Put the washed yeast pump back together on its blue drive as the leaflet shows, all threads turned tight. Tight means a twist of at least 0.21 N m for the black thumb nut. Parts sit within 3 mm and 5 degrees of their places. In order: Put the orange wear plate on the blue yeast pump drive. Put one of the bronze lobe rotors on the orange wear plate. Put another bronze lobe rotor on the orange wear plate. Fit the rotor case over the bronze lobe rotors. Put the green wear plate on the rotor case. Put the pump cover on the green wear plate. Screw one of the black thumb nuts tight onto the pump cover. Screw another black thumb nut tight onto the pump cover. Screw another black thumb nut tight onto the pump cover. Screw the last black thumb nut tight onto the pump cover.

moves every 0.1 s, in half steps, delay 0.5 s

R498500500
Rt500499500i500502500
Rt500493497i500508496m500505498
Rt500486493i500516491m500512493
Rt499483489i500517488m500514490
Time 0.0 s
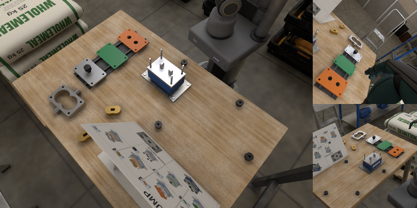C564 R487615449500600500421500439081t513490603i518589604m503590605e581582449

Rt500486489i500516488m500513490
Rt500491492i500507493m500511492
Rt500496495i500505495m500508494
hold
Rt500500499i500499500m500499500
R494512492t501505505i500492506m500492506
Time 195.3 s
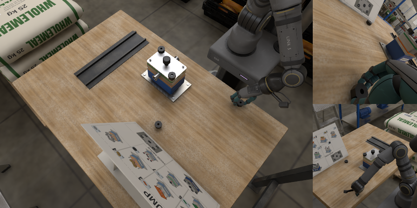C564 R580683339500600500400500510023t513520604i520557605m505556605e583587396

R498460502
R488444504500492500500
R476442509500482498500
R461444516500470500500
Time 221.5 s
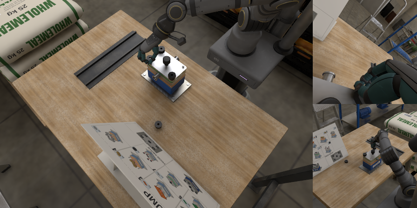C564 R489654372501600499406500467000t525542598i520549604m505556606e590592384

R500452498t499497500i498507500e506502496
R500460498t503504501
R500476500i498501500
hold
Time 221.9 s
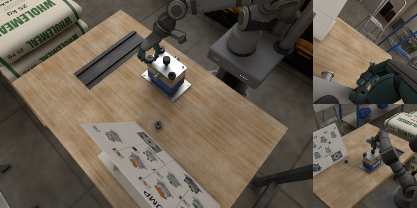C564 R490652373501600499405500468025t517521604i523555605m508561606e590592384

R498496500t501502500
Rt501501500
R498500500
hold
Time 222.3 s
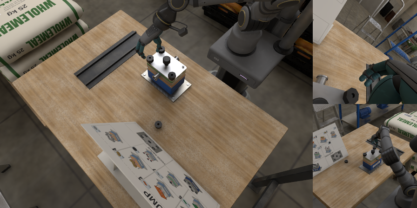C564 R490645373501600499405500467043t510510604i521565605m506566605e591592384

hold
hold
hold
hold
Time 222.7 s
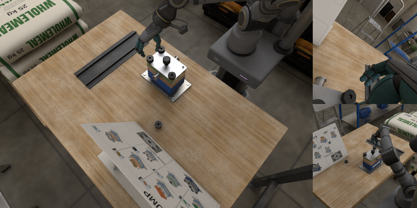C564 R490643373501600499405501467040t512513604i520566605m506566605e591592384

R501502480500506500500
R504502456500512500500
R507502426500520500500
R509500410500526500500
R512502395502530500500
R512504389502532500500
R514512387500532500500
R512522389500532502500
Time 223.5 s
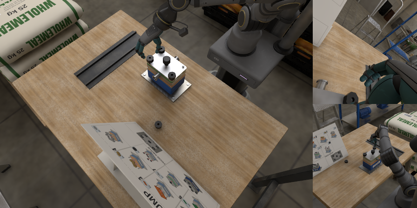C564 R490644370501600499404501470040t512513604i520566605m506566605e592594382

R510538396500534502500e488576450
R510550402500534502500e480578455
R510564408498532500500e475576463
R509570414498528500500
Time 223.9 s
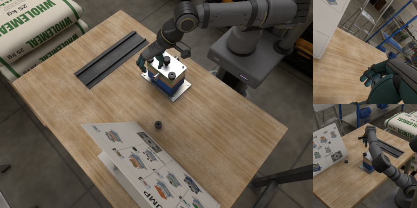C564 R492644352501600500401501488040t512513604i520566605m506566605e594603370

R507574426500526500500
R506572440500524500500
R503562462500518500500
R501550480
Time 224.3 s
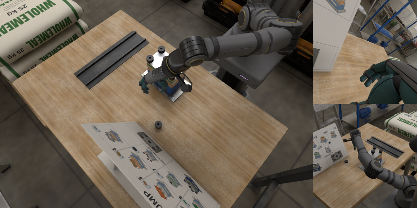C564 R494650332500600501400500509040t512513604i520566605m506566605e592617361

R500530494498502500500
hold
hold
hold
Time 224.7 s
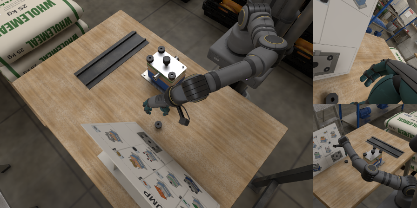C564 R496663318500600501403500526040t512513604i520566605m506566605e586629357

hold
hold
hold
R498496502
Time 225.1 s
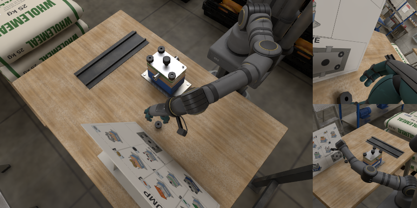C564 R496670315500600500405500530040t512513604i520566605m506566605e585632356

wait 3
R500516502
R502532502500498500500
R502548502
R502550504
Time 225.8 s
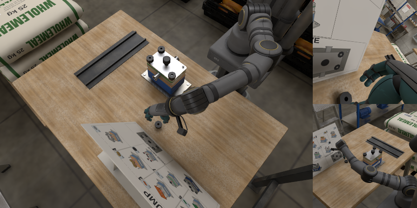C564 R496669316500600500405500530040t512513604i520566605m506566605e585632356

R500546502
R500538502
R500528502
R498518502
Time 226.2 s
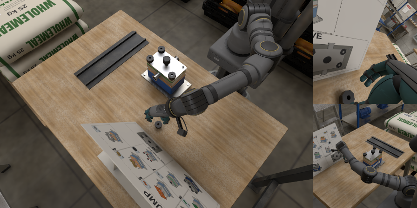C564 R497673316500600500404500529040t512513604i520566605m506566605e586633356

R498510502
Re500510498
hold
hold
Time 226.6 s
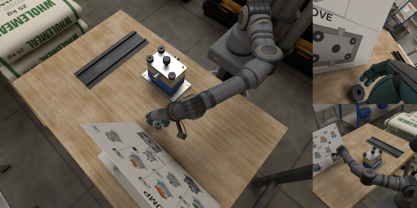C564 R497681316500600500404500529040t512513604i520566605m506566605e587636355

hold
Rt500503500i500498500m500498500
Rt500505500i500495500m500496500
Rm500496500
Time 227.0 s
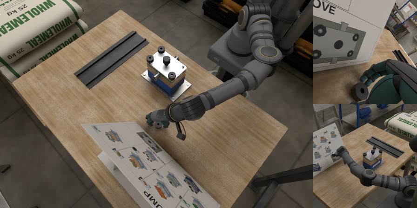C564 R497683316500600500404500529040t512513604i520566605m506566605e588637355

Rt500504500i500496500m500496500
Rt500504500i500496500m500496500
Rt500504500m500496500
Rt500504500i500497500m500496500
Rt500504500i500496500m500496500
Rt500499500i500501500m500498500
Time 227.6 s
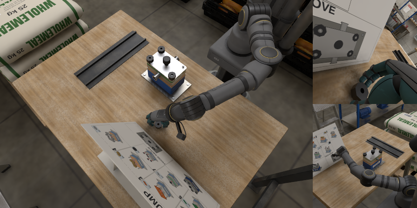C564 R497683316500600500404500529033t513517604i520562605m506563605e588638355

Rt500505499i499499500
Rt501511497i499497499m500497498
Rt501513497i499495499m499496498
Rt501509498i500496499
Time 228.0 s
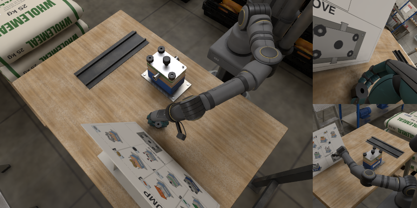C564 R497683316500600500404500529026t513520605i520558605m506558605e588638355

Ri500495499
hold
Ri499495499
hold
